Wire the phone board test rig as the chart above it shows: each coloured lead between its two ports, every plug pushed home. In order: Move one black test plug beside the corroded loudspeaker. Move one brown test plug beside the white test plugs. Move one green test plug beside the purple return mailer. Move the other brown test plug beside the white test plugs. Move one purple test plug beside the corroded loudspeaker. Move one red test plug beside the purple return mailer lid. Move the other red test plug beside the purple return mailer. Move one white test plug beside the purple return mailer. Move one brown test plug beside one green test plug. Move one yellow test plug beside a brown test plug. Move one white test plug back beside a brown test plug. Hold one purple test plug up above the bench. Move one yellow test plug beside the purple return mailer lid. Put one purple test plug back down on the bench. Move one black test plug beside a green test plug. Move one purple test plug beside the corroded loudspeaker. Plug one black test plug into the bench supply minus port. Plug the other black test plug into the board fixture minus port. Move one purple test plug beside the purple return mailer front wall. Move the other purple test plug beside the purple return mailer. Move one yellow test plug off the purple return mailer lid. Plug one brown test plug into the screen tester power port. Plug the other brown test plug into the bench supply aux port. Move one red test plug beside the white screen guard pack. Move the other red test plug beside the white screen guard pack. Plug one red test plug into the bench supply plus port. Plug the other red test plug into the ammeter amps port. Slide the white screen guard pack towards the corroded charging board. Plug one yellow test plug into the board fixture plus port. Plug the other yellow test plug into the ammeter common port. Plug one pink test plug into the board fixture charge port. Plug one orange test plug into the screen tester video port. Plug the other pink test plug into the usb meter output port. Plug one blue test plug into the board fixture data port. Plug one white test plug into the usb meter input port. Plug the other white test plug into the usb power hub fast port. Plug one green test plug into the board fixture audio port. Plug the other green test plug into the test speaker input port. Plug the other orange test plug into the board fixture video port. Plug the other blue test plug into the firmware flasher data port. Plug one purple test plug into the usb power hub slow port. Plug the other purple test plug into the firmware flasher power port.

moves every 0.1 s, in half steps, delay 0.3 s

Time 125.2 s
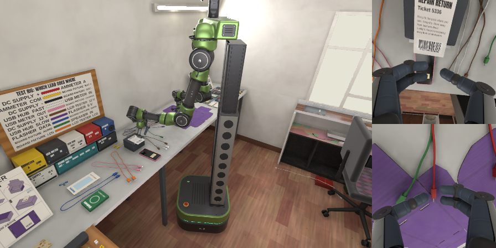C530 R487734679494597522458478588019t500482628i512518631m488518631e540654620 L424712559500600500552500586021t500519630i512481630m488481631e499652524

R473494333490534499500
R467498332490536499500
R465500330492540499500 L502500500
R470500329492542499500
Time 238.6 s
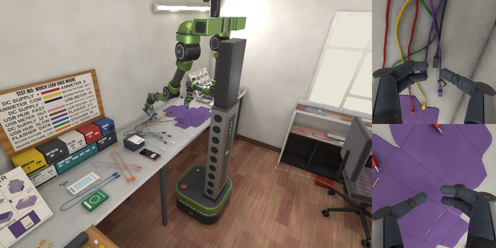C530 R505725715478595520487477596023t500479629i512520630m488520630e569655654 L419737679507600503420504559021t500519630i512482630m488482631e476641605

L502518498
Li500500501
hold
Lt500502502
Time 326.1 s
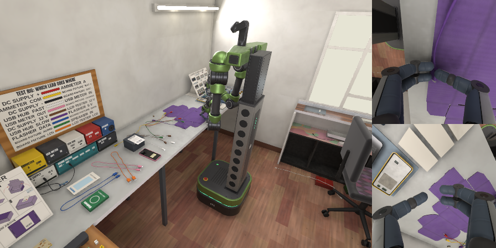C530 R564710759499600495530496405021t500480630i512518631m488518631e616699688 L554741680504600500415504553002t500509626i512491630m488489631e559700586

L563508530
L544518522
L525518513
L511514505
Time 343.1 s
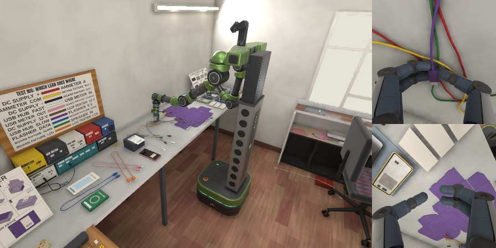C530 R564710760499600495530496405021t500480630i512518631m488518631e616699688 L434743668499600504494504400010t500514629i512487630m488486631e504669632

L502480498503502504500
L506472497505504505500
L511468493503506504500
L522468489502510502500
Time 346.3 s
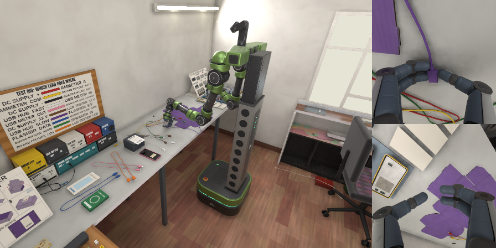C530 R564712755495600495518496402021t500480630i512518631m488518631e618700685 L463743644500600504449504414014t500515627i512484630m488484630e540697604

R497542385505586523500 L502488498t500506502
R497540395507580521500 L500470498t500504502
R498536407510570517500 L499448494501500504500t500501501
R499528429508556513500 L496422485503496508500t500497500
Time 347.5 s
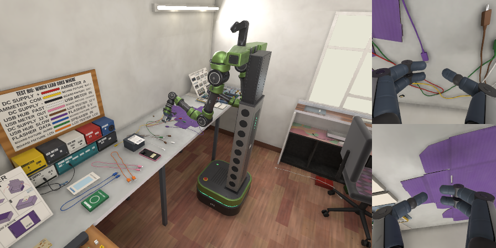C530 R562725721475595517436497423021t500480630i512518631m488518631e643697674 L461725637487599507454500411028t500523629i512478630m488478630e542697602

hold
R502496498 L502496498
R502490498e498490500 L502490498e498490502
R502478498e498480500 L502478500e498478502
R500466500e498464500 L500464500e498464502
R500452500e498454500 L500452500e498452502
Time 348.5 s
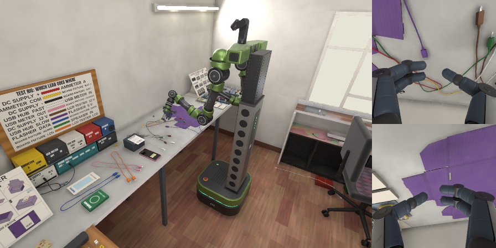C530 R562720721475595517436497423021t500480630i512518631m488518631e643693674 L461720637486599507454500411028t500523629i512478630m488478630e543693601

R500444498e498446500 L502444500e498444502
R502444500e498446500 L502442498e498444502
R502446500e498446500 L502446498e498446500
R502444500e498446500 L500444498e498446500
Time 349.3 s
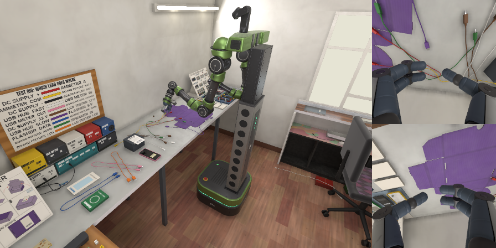C530 R562702721475595517436497423021t500480630i512518631m488518631e643675674 L461702637486599507454500411028t500523629i512478630m488478630e542675601

R502446498e498446500 L500446500e498444502
R500446498e498446500 L502446500e498444502
R500444498e498446500 L502444498e498444500
R500446500e498444500 L502444498e500444500
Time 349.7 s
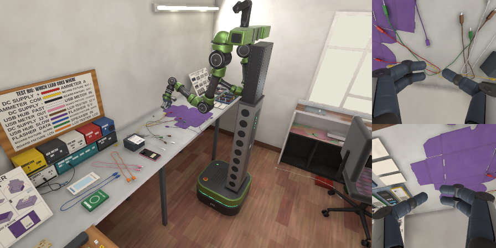C530 R562692721475595517436497423021t500480630i512518631m488518631e643666674 L461692637486599507454500411028t500523629i512478630m488478630e542666601

R502444500e498444500 L502442498e500444500
R502444500e498444500 L502444498e498444500
R502442498e498444500 L502444498e498444502
R502446498e500444500 L502448498e500444500
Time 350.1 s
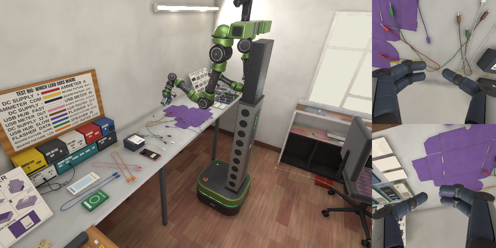C530 R562683721475595517436497423021t500480630i512518631m488518631e643657674 L461683637486599507454500411028t500523629i512478630m488478630e542658602

R502456498e502444498 L502456498e502444498
R502468498e504454499 L502468498e502456498
L502480500
hold
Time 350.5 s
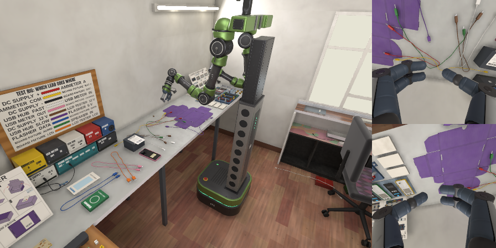C530 R562674721475595517436497423021t500480630i512518631m488518631e643648674 L461675637486599507454500411028t500523629i512478630m488478630e543649601

L500494500
hold
hold
hold
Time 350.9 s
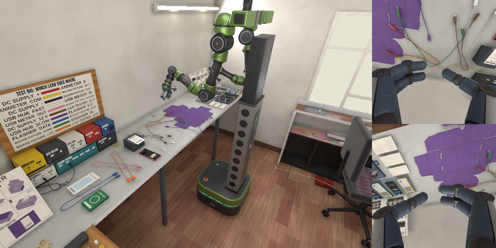C530 R562671721475595517436497423021t500480630i512518631m488518631e643643674 L461671637486599507454500411028t500523629i512478630m488478630e543643601

hold
B501501502
B505505510
B511512521
B518519533
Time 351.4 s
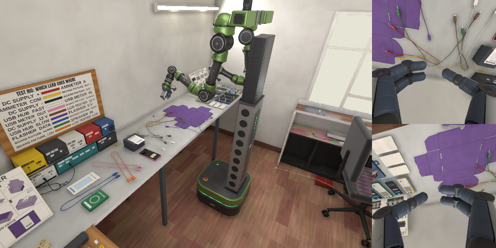C530 R562670721475595517436497423021t500480630i512518631m488518631e643643674 L461670637486599507454500411028t500523629i512478630m488478630e543643601

B524526544
B529532554
L495504495 B533537563
B536541570
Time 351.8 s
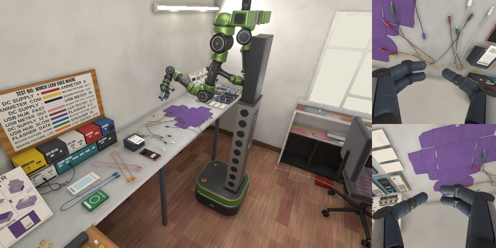C530 R552670718474595515440496420021t500480630i512518631m488518631e634643674 L456670628485599506459499409028t500523629i512478630m488478630e538643596

B538544575
B539546578
B540547580
B540547580
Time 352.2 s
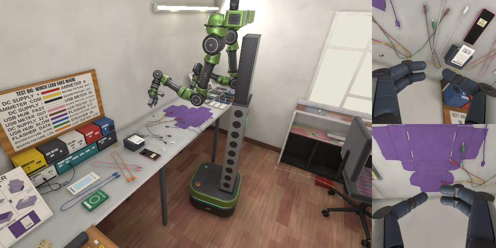C530 R515671701472595510455497411021t500480630i512518631m488518631e605643673 L436671595485599503476499403028t500523629i512478630m488478630e525643579

B539546578
B537543574
B534539567
B530535560
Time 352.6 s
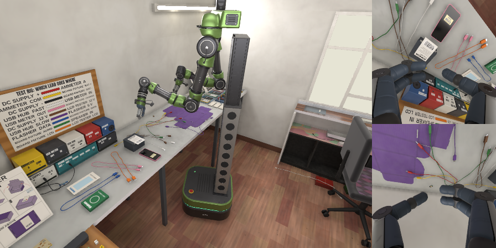C530 R476671670470595504477497403021t500480630i512518631m488518631e570643664 L423670549485599500499500400028t500523629i512478630m488478630e513643554

B526529551
B521523540
B515516528
B509509517
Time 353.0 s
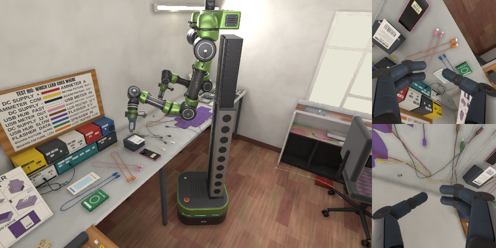C530 R448670635470595498497497400021t500480630i512518631m488518631e541642649 L420671506485599497519500402028t500523629i512478630m488478630e508643530

hold
hold
hold
hold
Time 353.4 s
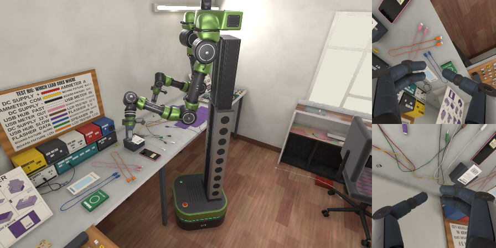C530 R438670619471595496506497400021t500480630i512518631m488518631e530642640 L422671488486599496528500404028t500523629i512478630m488478630e507643519

hold
hold
hold
hold
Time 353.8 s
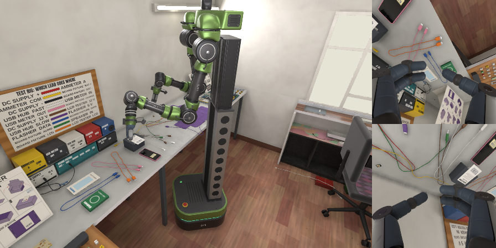C530 R438670619470595495506497400021t500480630i512518631m488518631e529643640 L423670489485599495528499404028t500523629i512478630m488478630e507643519

hold
R506508515498510500500
R506518529496522498500
R508532551495538495500
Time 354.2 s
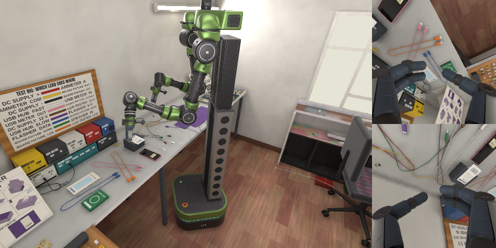C530 R437670618471595495506497400021t500480630i512518631m488518631e529643640 L422671488486599495528500404028t500523629i512478630m488478630e506643519

R509544572497550494500
R514558593497560492500
R518568609499568490500
R521574620497574492500
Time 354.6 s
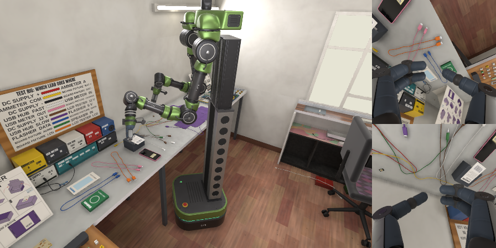C530 R438672621471596496500496400021t500480630i512518631m488518631e530642639 L422670488486599495528500404028t500523629i512478630m488478630e506643519

R522578624497578494500
R522578624497580496500
R520578624495582495500
R520578626494584497500
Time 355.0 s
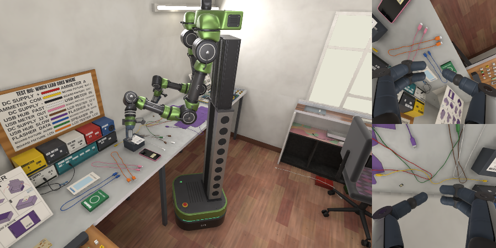C530 R440683639476597504462494408021t500480630i512518631m488518631e531643634 L422670488486599495528500404028t500523629i512478630m488478630e506643519

R518580625492584499500
R516580627492586499500
R514580629490586501500
R514578629490588499500
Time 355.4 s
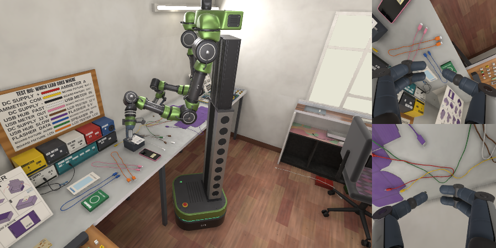C530 R443696659482598510425493434021t500480630i512518631m488518631e525644628 L422670488486599495528500404028t500523629i512478630m488478630e506643519

R516578629488588498500
R518576623486586496500
R523572616485584494500
R525566604487576494500
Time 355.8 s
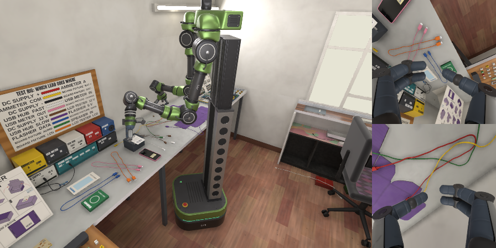C530 R446710679487599511403490477021t500480630i512518631m488518631e512645629 L422670488485599495528500404028t500523629i512478630m488478630e506643519

R523558590489566495500
R515552569492550497500
R508546547494534499500
R505530525496520499500
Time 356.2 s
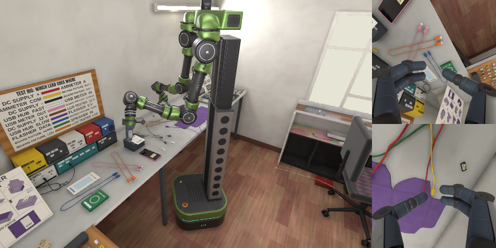C530 R448721697494600508402492520021t500480630i512518631m488518631e496644642 L422670488486599495528500404028t500523629i512478630m488478630e506643519

R503516510
hold
hold
hold
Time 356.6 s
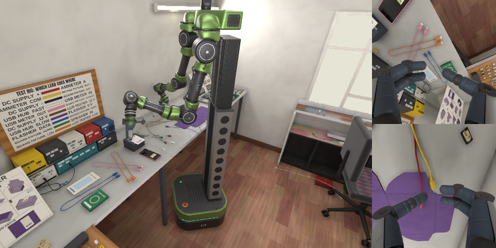C530 R451731708497600503412496547021t500480630i512518631m488518631e488640654 L422670488486599495528500404028t500523629i512478630m488478630e507643519

hold
hold
R500512498500492500500
R501526496500484500500
R501542496500478500500
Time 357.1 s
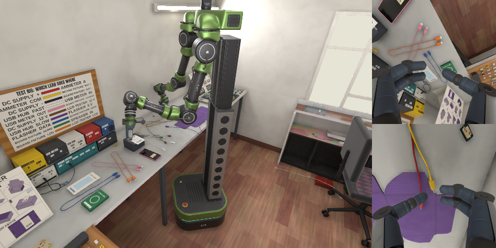C530 R451731709498600503413496549021t500480630i512518631m488518631e488639655 L422670488486599495528500404028t500523629i512478630m488478630e507643519

R501548496502478500500
R501548496
R502542496
R502534498
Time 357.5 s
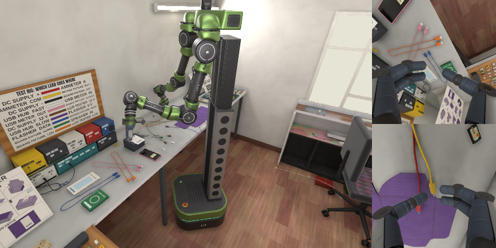C530 R450736708497600503409497541021t500480630i512518631m488518631e486639656 L422670488486599495528500404028t500523629i512478630m488478630e506643519

R502526498
R502520498500500502500
hold
hold
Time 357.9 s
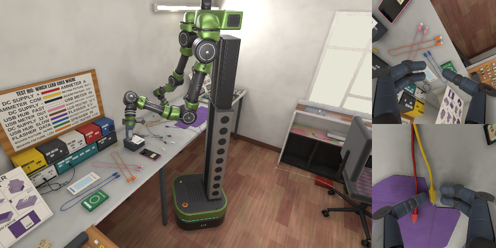C530 R451742708498600503407497537020t500481628i512518631m488518631e483637660 L422670488485599495528500404028t500523629i512478630m488478630e506643519

Rt500497505
hold
Rt500496506
Rt500501504i500495500m500495500
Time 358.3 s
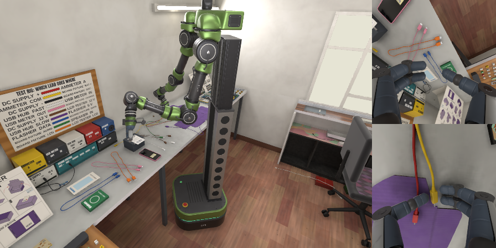C530 R451743708498600503407497537018t500483626i512518631m488518631e482636661 L423671488485599496528500404028t500523629i512478630m488478630e506643519

hold
Rt500501503i500495500m500495500
R496514501t500501503i500495500m500495500
Rt500501503i500495500m500495500
Rt500497503i500495500m500495500
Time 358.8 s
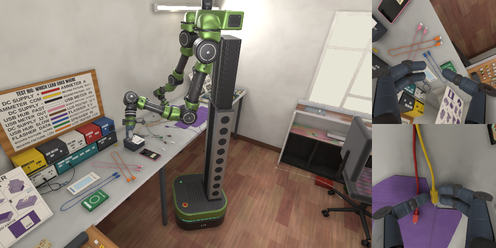C530 R451743708498600503407497537016t500483627i512516631m488517631e482636661 L423671488485599496528500404028t500523629i512478630m488478630e506643519

Rt500496503i500495499m500494499
Ri500494499m500499499
Rt500496504
Rt500499503i500499499m500499499
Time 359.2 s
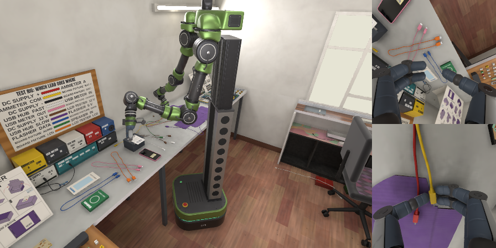C530 R451743708498600503407497537009t500484626i512510631m488510631e482636661 L423670488485599495528500404028t500523629i512478630m488478630e506643519

Rt500502501i500498498m500496498
Rt500505500i500496497m500493497
Rt500505500
Ri500496497
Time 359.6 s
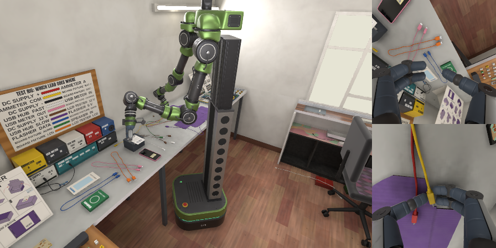C530 R451743708498600503407497537008t500482626i512506631m488509630e481636661 L422671488485599495528500404028t500523629i512478630m488478630e506643519

hold
hold
R498496498503500504500 L503502504504490502500t500499500m500501500
R499480494507500507500 L507508509509478507500t500496498i500502499m500503499
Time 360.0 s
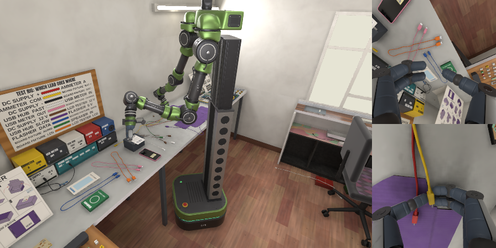C530 R451743708498600503407497537006t500483625i512506630m488506630e482636661 L422670488485599495528500404028t500523629i512478630m488478630e506643519

R498460482 L514514514515468512500t500499500i500501500m500501500
R496440465505500507500 L522522515518462516500t500496498i500503499m500503499
R492420451503498506500 L528530514522458521500t500500501i500500501m500501500
R490408440505496509500 L533536512523452525500t500497499i500502500m500503499
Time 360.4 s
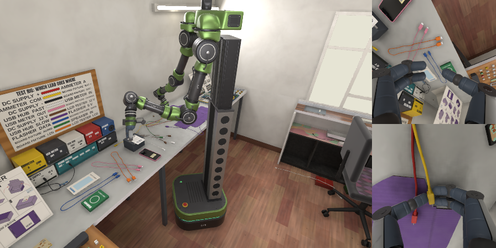C530 R450743708496600504407495537006t500483626i512506629m488507630e484637659 L422671488484599496532502405026t500522629i512479630m488479630e506643518

R487398432508494513500t500506498i500495498m500494498 L532540514527446528500t500500501i500500501m500501500
R489394428512494520500 L534542520530440530500t500497498i500503499m500503499
R492394424515494526500 L535542529535434529500t500501501i500500501m500499501
R496394421516494530500 L536540535537428527500
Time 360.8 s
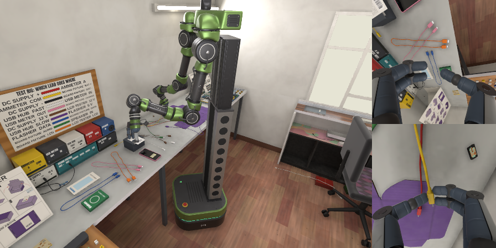C530 R449732702493600507407491535006t500483627i512506629m488507630e493642647 L426675491474597502552516416022t500520629i512480630m488481630e512644519

R501396415518494533500 L536538537539422523500
R503396412516496532500 L533536539540418519500
R502398409512496532500 L529536538539418513500
R497398413510498532500 L527538538536418505500
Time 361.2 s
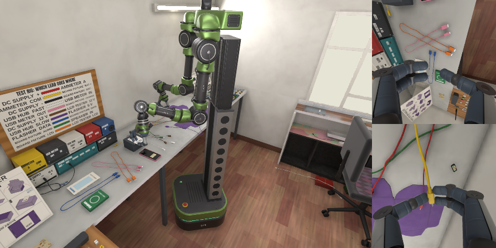C530 R447717692483598513407479532006t500483628i512506630m488506631e507645632 L430681495459591506570536439020t500519628i512481630m488482630e523645521

R482398421508500531500 L532544536533422496500
R465396431506504533500 L538548535530428490500
R447392441501506536500 L534536531523438491500
R439390444497510538500i500494497m500494496 L527520524515446496500
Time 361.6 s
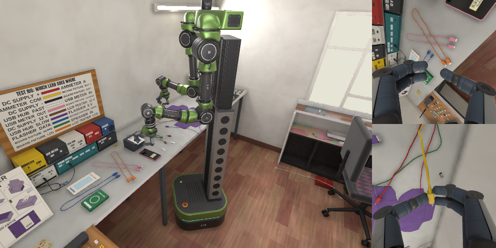C530 R446698676464591521413459526006t500483628i512506630m488506631e523644621 L435688502447585502584553491022t500520629i512481631m488481630e532645523

R437390441493514539500 L518508518508458501500
R439392438487520539500 L514506514504468502500
R440394430477524537500 L509504509
R437398423467528536500 L505502505502490502500
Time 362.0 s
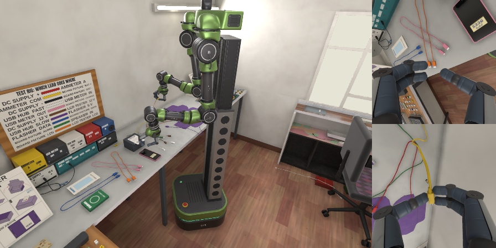C530 R438681666448582525423442528006t500483628i512506630m488506631e530642620 L440694507451587495582548530022t500520629i512481631m488481630e537645524

R426404414453530532500
R417410405442530527500
R419414391431530517500
R431418378422528508500
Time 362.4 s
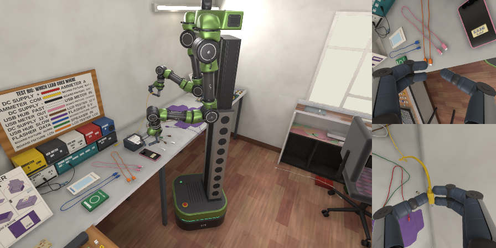C530 R428663655435572526441432543006t500483628i512506630m488506630e530643624 L441695508451587489577549542022t500520629i512481631m488481630e539644524

R457424365418524494500
R484432355418520479500
R517446351424512466500
R543462350433506455500
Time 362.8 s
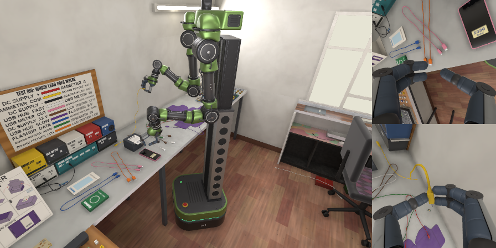C530 R415649638430571513459446574006t500483628i512506630m488506630e519645628 L441695508451586489576549542022t500520629i512481631m488481630e540644524

R568482360450500449500
R585502370465496445500
R597524389483494447500
R603542406496492453500
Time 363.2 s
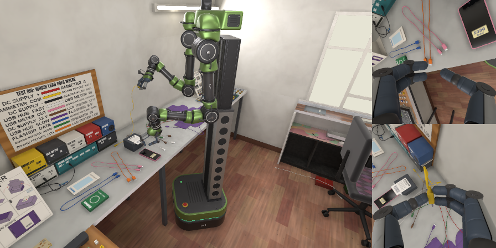C530 R415640614442581487463487592006t500483628i512506630m488506630e509645630 L441695508451586489576549542022t500520629i512481631m488481630e540644524

R608562429511492459500
R613576452520490466500
R616586477528488473500
R615588497531486478500
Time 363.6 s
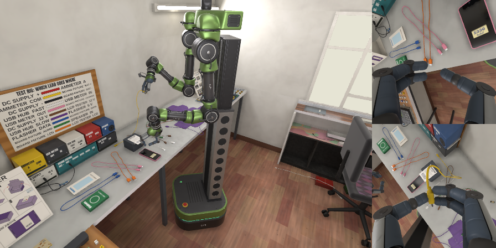C530 R427642596464590475461510592006t500483628i512506630m488506630e510645630 L441695508451586489576549542022t500520629i512481631m488481630e540644524

R613590513533484482500
R608592520533482482500i500494496
R600596519528482483500
R593598514522482485500
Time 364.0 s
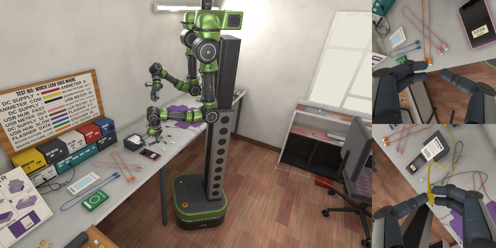C530 R448656588484598487457506590006t500483628i512506630m488506630e521644634 L441695508451586489576549542022t500520629i512481631m488481630e540644524

R586600507516486488500
R579602498509490491500
R578604492503494492500
R576606490499498494500
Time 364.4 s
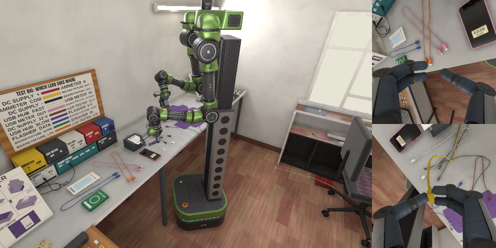C530 R463669591493600501450496586006t500483628i512506630m488506630e532642642 L441695508451586489576549542022t500520629i512481631m488481630e540644524

R576606492497500496500
R575606496494500497500
R574608502
R573608511496502499500
